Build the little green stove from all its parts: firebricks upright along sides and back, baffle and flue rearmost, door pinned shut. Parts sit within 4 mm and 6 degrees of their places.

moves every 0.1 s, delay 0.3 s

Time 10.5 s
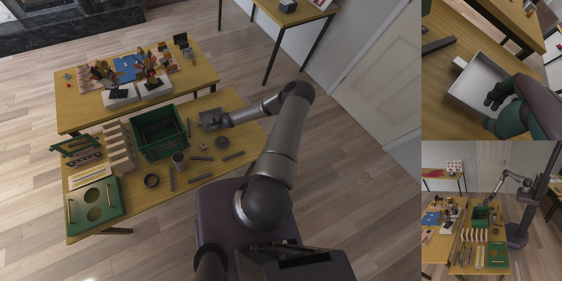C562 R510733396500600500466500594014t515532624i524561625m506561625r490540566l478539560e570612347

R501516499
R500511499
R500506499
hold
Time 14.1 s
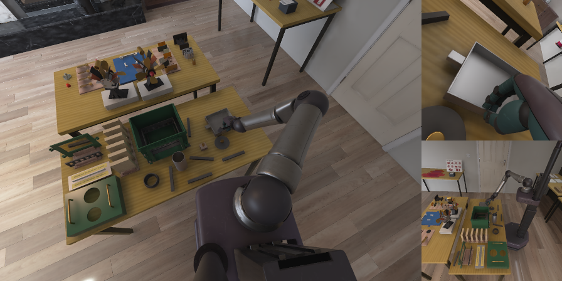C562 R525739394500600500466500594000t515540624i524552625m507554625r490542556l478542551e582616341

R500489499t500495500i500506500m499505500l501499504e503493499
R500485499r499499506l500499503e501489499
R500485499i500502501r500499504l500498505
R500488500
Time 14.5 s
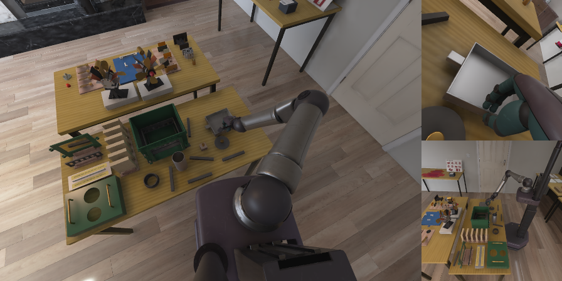C562 R525738394500600500466500594009t515535624i524558625m507560625r491541557l478541552e582615340

Rr500500502l501499504
Rr500500502l501500502
Rr500500502l501500502
Rr500500502
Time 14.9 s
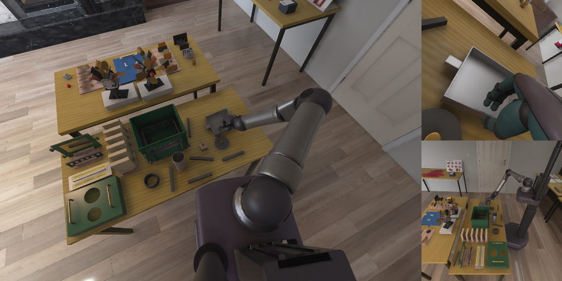C562 R525735394500600500466500594013t515533624i524561626m506561625r490540562l478539557e582613340

Rr500500502l500500501
R499497499t500494500i499506499m500506500
R497489497499500500500t500482500i499518499m500518500
R494478494498501499500t500471500i500527500m500526500
R486465488495501498500t500475500i500525500m500524500
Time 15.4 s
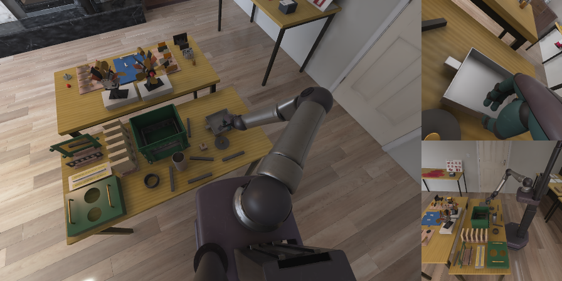C562 R525734394500600500466500594014t515532624i524561626m506561625r490540565l479539560e582612340

R477455481492502497500
R469450475490503497500
R463448470489505496500i500501500e432425506
R460450466488507496500
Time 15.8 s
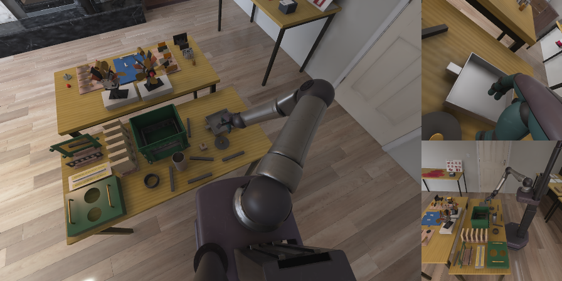C562 R522727392501600497467503594070t515504625i524590625m507589625r490540566l479539560e579605341

R457452464488508497500
R455454462490509498500
R454456461492511498500e432445478
R454458460494513499500e444454476
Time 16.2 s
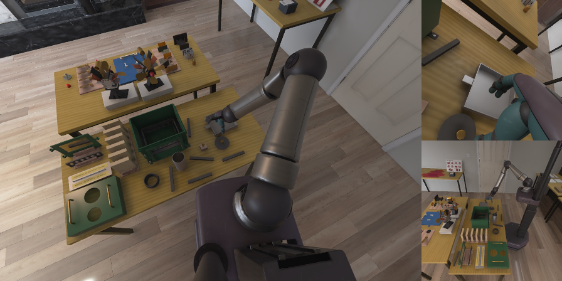C562 R512712382504599485472515595076t515501624i524592625m507592625r490540566l479539560e562583344

R454461458495514499500e454462475
R453464457498516500500
R451468455501518500500
R450472453504520500500
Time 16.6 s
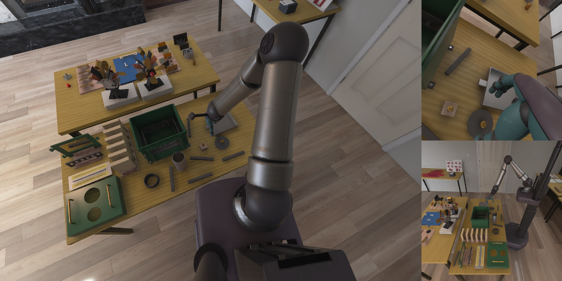C562 R496697369503597476486524596076t515501624i524592625m507592625r490540566l479539560e537561336

R449477451507523499500
R448485450510526498500
R448495450513529497500
R451512453514531496500
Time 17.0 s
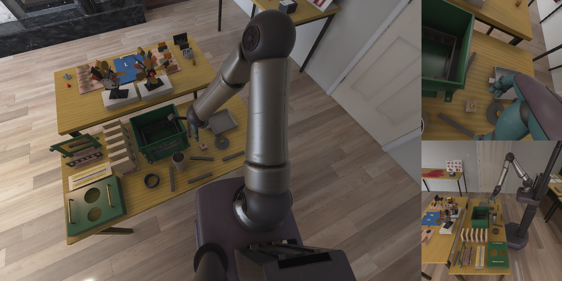C562 R482688357499597478503522597076t515501624i524592625m507592625r490540566l479539560e528555331

R456528458514531495500
R468544469511528496500
R480553479508523497500
R491549488504516498500
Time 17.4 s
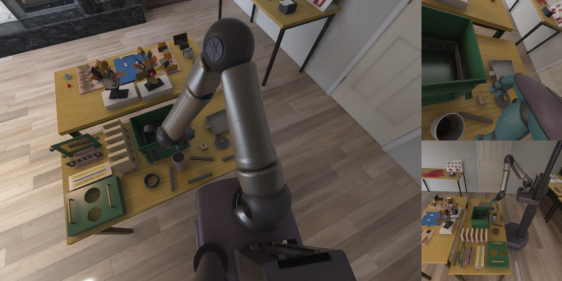C562 R466688342497600491534509594076t515501624i524592625m507592625r490540566l479539560e510557328

R497540494
R500525498
hold
hold
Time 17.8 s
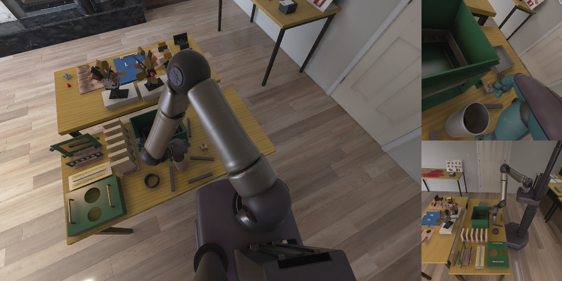C562 R460704336500600500556500583076t515501624i524592625m507592625r490540566l479539560e487577329

hold
hold
R501505499
R501511498501500500500
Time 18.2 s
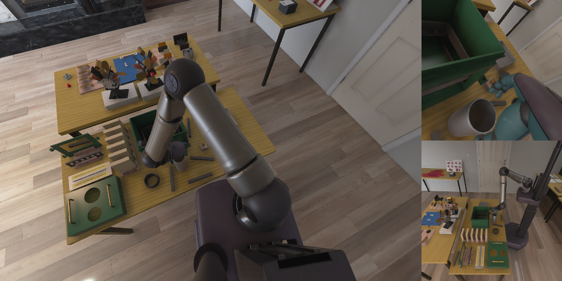C562 R459708336500600500557500582076t515501624i524592625m507592625r490540566l479539560e486580330

R501516498
R501518498
R501517499
R501515499
R502510499
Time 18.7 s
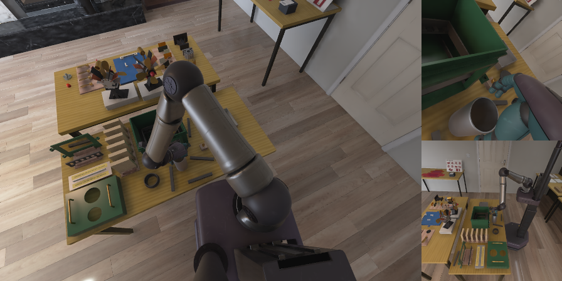C562 R459710336500600500557500582076t515501624i524592625m507592625r490540566l479539560e484582330

hold
R501502499
hold
hold
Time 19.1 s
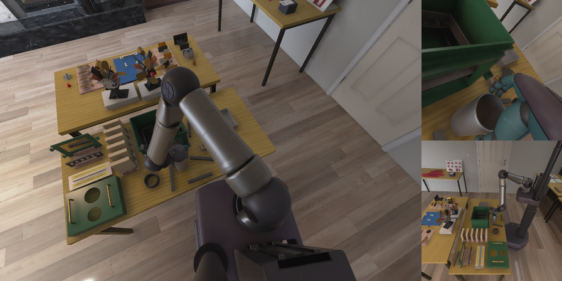C562 R459715336500600500557499582076t515501624i524592625m507592625r490540566l479539560e482586330

hold
Rt500505500i500495500m500495500
hold
Rt500505500i500495500m500495500
Rt500505500i500495500m500495500
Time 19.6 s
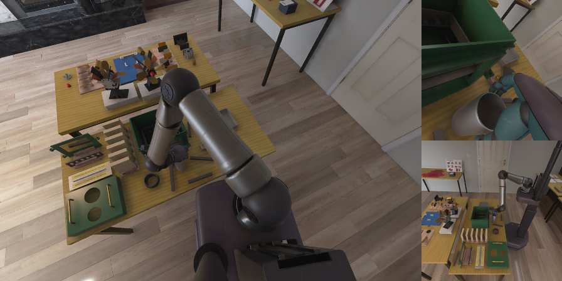C562 R459716335500600500557499582076t515501624i524592625m507592625r490540566l479539560e482587330

Rt500505500i500495500m500495500
Rt500505500i500495500m500495500
Ri500498500m500499500
Rt501512500i500495500m500496499r500500498l500501498
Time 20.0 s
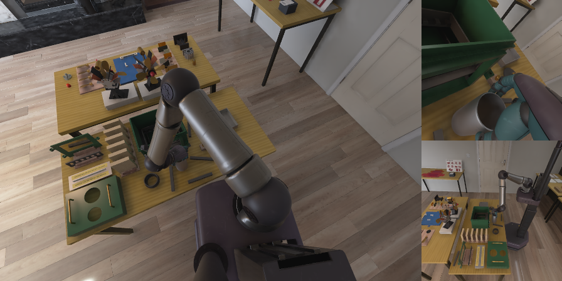C562 R459716335500600500557499582064t515507624i524586625m506586625r490540566l479539560e482587330

Rt501520498i499491499m500492498r500500497l501500497
Rt501521498i499490499m500490498l501500497
R501497500t501522497i499489499m500489498r500500497l501501497
R501490500r500500497l501500497
R501479500l500500498
R503464500t501521498r500500497l500500498
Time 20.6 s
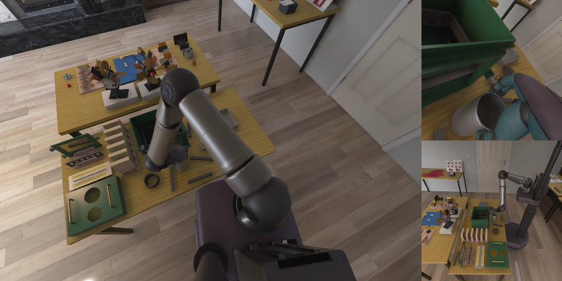C562 R459716335500600500557499582060t515509624i524584625m506584625r490540563l479539557e482587330

R509452502
R524450506r499501497l500501498
R540455512
R556466517
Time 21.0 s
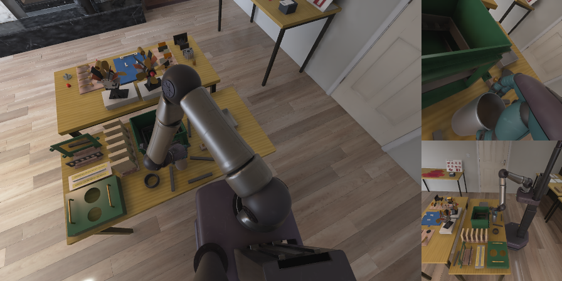C562 R459711336500600500557499582060t515509624i524584625m506584625r491540560l479540554e484583330

R564475520r500501499l500501499
R569484521
R572490522
R573495522i499489499r500502499
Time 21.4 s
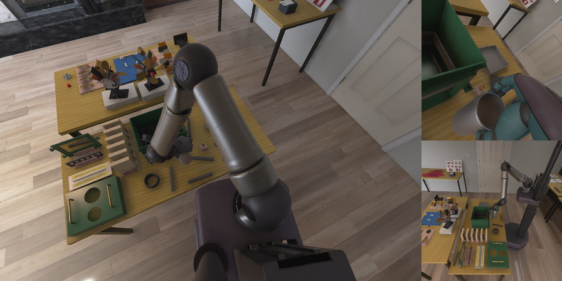C562 R469697339500600501557499582060t515509624i524584625m507584625r490541557l478541552e495569329

R573498522
R573501522
R573503522
R573505522e544498508
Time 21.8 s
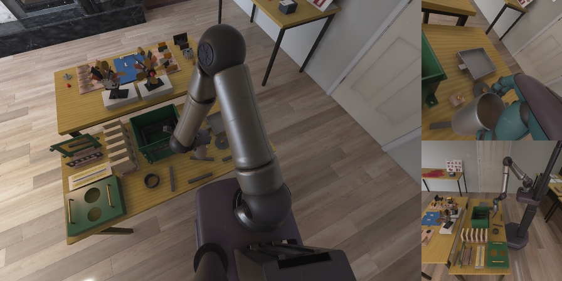C562 R490693346500600501557500582060t515509624i524584625m507584625r490542556l478541551e508560330

R573507522
R572509521
R572511521
R571514521
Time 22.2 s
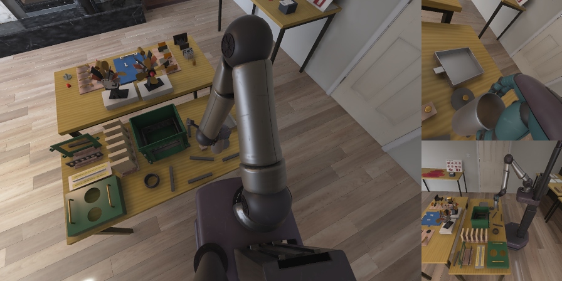C562 R512694354500600500557500582060t515509624i524584625m507584625r490543556l478541551e521558332

R571517522
R569521521
R567525520e552525510
R557529517
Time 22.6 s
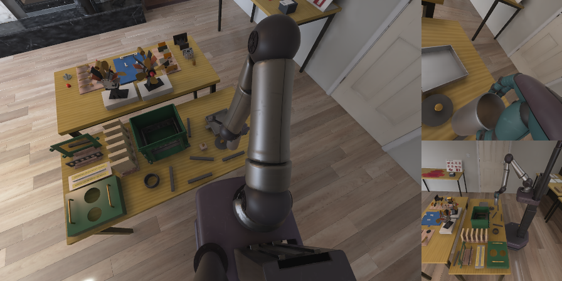C562 R534698361500600500557500582060t515509624i524584625m507584625r490543556l478541551e535560335

R545531513t502522498
R529528508
R515523503
R506518501
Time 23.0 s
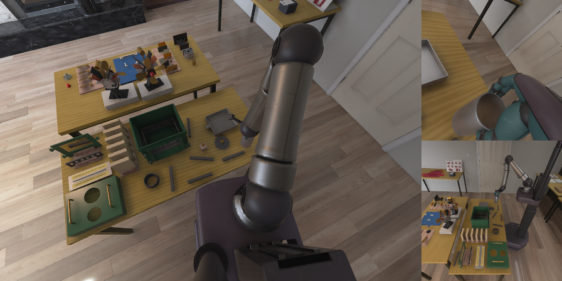C562 R554705368500600500557500582060t515509624i524584625m507584625r490543556l478541551e550566338

R502514500
R500510499
hold
hold
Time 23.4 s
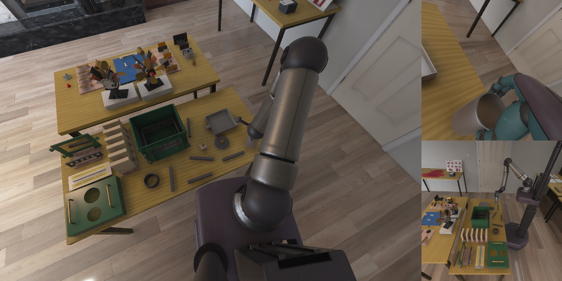C562 R561713370500600500557500582060t515509625i524584625m507584625r490543556l478541551e556574341

hold
R500499499
hold
Rt502516499i499491500m500492499
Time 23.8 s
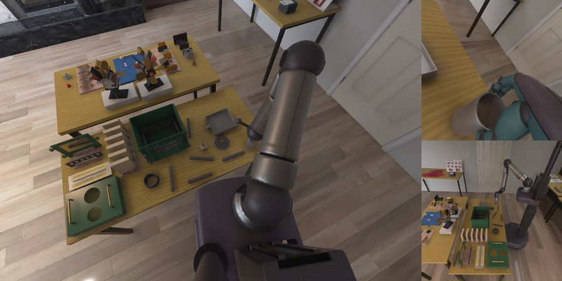C562 R561716370500600500557500582060t515509625i524584625m507584625r490543556l478541551e557577343

Rt501505500i500497500m500497500
R500498499t500499500i500501500m500501500
Rt499497500i500503500m500503500
R500497499t499496500i500505500m500505500
R500494499t500493500i500509500m500508500r500498504l500499502
R500489499t500495500i500506500m500506500r500499503l501498506
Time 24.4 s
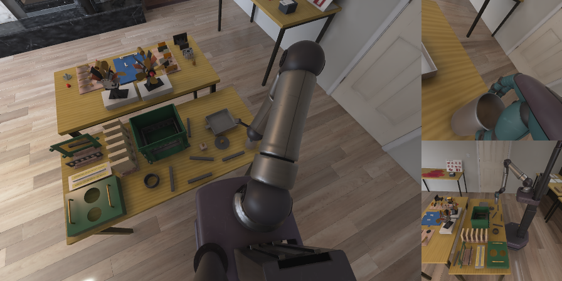C562 R561716370500600500557500582062t516508625i524585625m507584625r490543556l478541551e557577343

R500486499m500503500r500498507
R500484499i499500500r500500504l500500502
Rr500500504l500500502
R500493499i500499500r500500502
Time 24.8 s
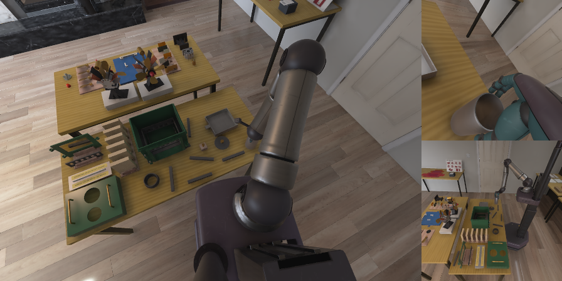C562 R561714370500600500557499582076t515501625i524593625m507592625r490542559l478540554e556576342

Rr500500502
Rl500500502
Rr500499501
Rr500499501
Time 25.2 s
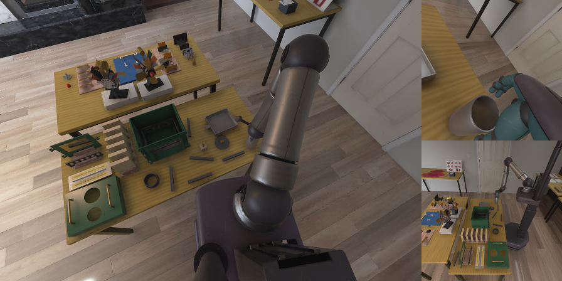C562 R561711370500600501557499582077t515501625i524593625m507593625r490541564l478539558e556572340

R500498500t500505500i500493500m500494500r500499501
R497490501500502500500t500511500i500487500m500488500
R492482503500504500500t500511500i500488500m500488500
R477479509501507500500t500510500i500495500m500489500
R461481516501510500500t500508500i500495500m500495500
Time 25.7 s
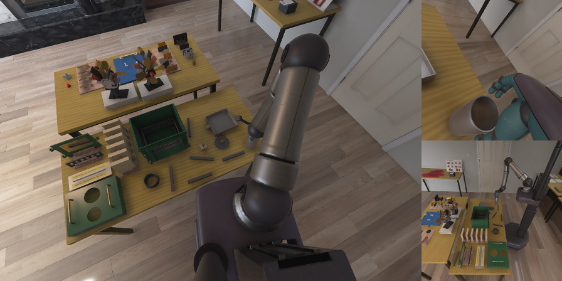C562 R561710371500600500557500582070t515503625i524588625m507589625r490540566l478539560e555572340

R447490522501512499500t500503500m500497500e441495505
R439498526501512499500t500503500
R436507527501512499500m500497500
R435513526501512499500t501509499i499495500m500495499r500501498l501500498
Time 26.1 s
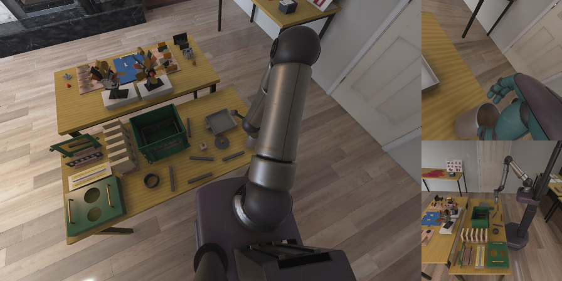C562 R554705374500600501563499578047t515516625i524578625m507577625r490540566l478539560e547567339

R435518525501512499500t500501500i500499500m499500500r499500500l501500500
R436522525501512499500i500501500m500502500r500500501
R438525525500511499500
R439528524500511500500
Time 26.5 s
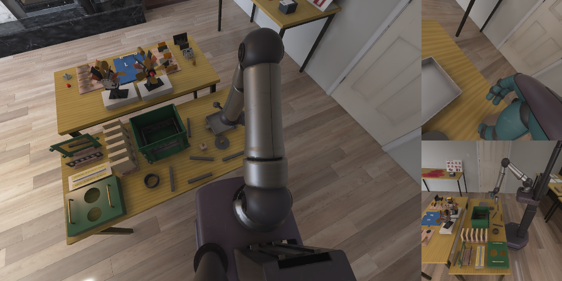C562 R532707384502600502574497568037t516521624i524573625m506573625r490540565l479540559e526572342

R441532524500511500500
R444535523501511500500
R449539521501511499500
R456541518501511499500
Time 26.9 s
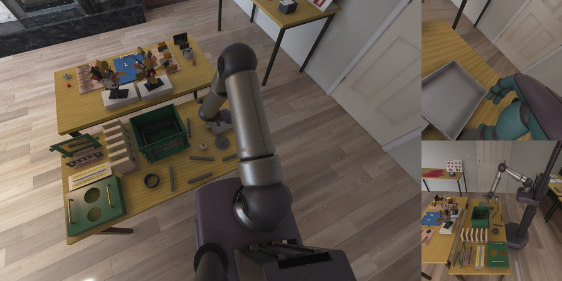C562 R515714390503600502580496560043t515518625i524576625m506576625r490540566l479539560e518581346

R468538512501509499500
R480532507501507500500
R491520503
R497511501
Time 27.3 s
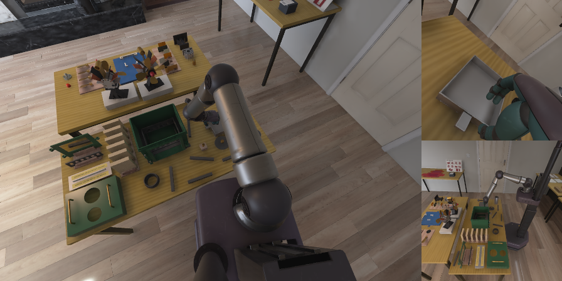C562 R499727397505600502587495549043t515518625i524576625m506576625r490540566l479539560e509598349

hold
hold
hold
hold
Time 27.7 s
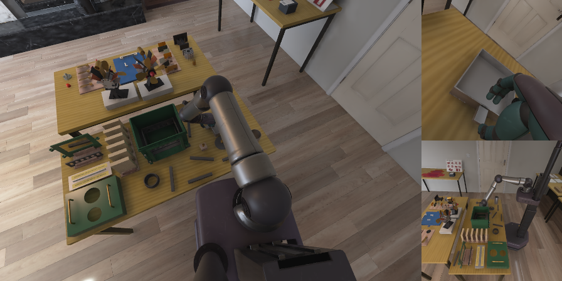C562 R496733398505600503589494545043t515518625i524576625m506576625r490540566l479539560e506609349

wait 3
R502498500
hold
hold
R501499499
hold
hold
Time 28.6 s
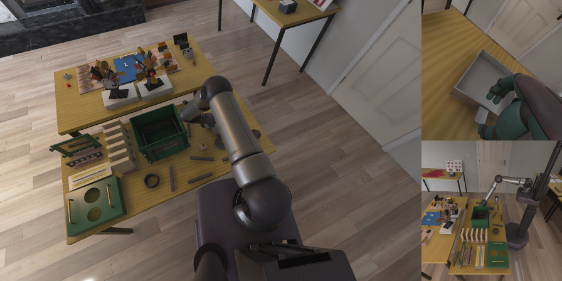C562 R496733399505600503589495545043t515518625i524576625m506576625r490540566l479539560e506610349

R500506499
R500512499
R500518499
R501518499
R501513499
hold
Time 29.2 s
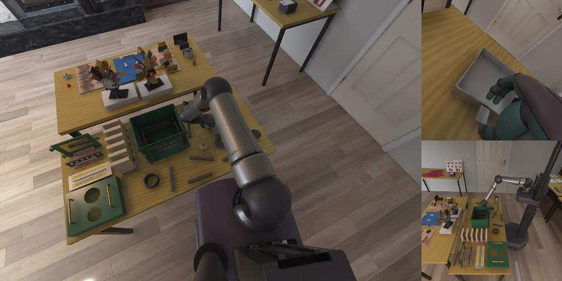C562 R495736399505600503589495545043t515518625i524576625m506576625r490540566l479539560e506611349

hold
hold
hold
Rt500506500i500495500m500495500
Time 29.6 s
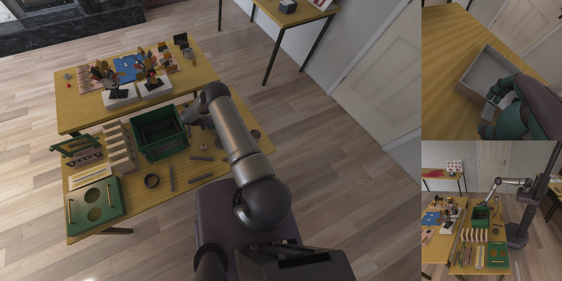C562 R496740399505600503589494545043t515518625i524576625m506576625r490540566l479539560e505616349

hold
Rt500506500i500495500m500495500
Rt500505500i500495500m500495500
Rt500500499i500495500m500498500
Rt500507498i499497499m500497499r500500499l500500499
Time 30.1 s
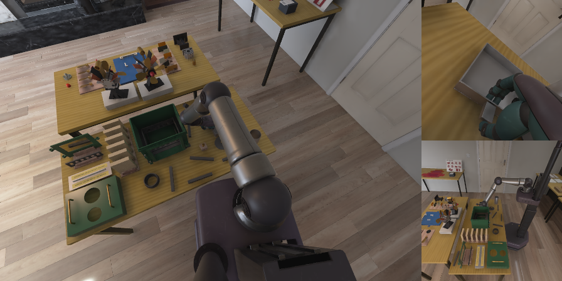C562 R496740399505600503589494545034t515523625i524572625m506572625r490540566l479539560e505616349

Rt501516496i499494499m499494498r500500497l500500497
Rt502524494i499491498m499491497
Rt502522494i499491498r500500497
Rt502522494i499489497m500489497r500500497l501500498
R502495500l501501498
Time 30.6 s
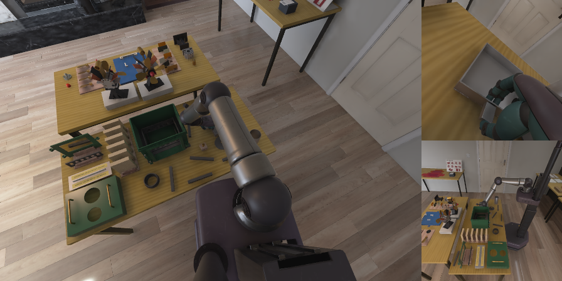C562 R495740398505600503589495545030t515525624i524570626m506570625r490540564l479540557e505616349

R501489500r500500497l501501498
R501479500500499500500r500500497l500500498
R500469499500498500500
R500456496500495500500m499489496r499501497l500500498
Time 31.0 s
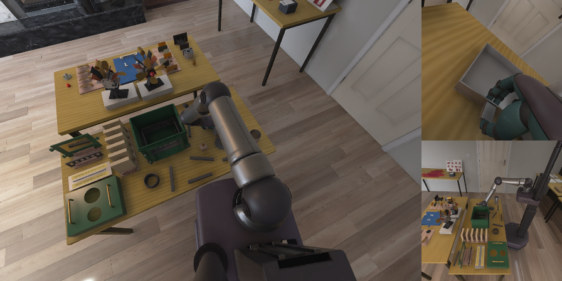C562 R496740398505600503589495545029t515525624i524569625m506570625r491540561l479540555e505616349

R498444491500492499500
R496434483500489499500
R493430476501487498500t503521494m500488495r500501499l500501499
R491432467501485498500
